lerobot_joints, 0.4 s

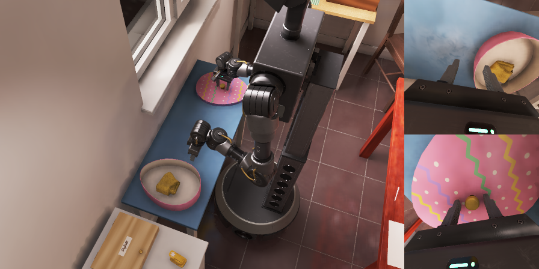R joints -4 -1 -2 93 28 -89 70, 372 -283 37, 0 0 -100, 99 -11 0, 52. L joints -16 9 -13 123 16 -98 0, 327 250 140, 14 1 -99, 0 100 1, 56. Torso joints 938. Base. Camera -29 1034 1610, 21 -51 -84, -93 -37 0
{"right_j1.pos": -4.4, "right_j2.pos": -0.5, "right_j3.pos": -1.7, "right_j4.pos": 93.2, "right_j5.pos": 27.8, "right_j6.pos": -88.6, "right_j7.pos": 70.1, "right_grip.pos": 48, "left_j1.pos": -15.6, "left_j2.pos": 8.7, "left_j3.pos": -13.0, "left_j4.pos": 122.6, "left_j5.pos": 15.6, "left_j6.pos": -97.8, "left_j7.pos": 0.2, "left_grip.pos": 51, "t1.pos": 937.6, "forward.pos": 0.0, "left.pos": 0.0, "turn_left.pos": 0.0}

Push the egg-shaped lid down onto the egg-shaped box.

{"right_j1.pos": -4.5, "right_j2.pos": -0.4, "right_j3.pos": -1.8, "right_j4.pos": 93.3, "right_j5.pos": 27.8, "right_j6.pos": -88.7, "right_j7.pos": 70.2, "right_grip.pos": 11, "left_j1.pos": -15.6, "left_j2.pos": 8.7, "left_j3.pos": -13.0, "left_j4.pos": 122.7, "left_j5.pos": 15.6, "left_j6.pos": -97.8, "left_j7.pos": 0.1, "left_grip.pos": 51, "t1.pos": 937.6, "forward.pos": 0.2, "left.pos": 0.0, "turn_left.pos": 0.0}
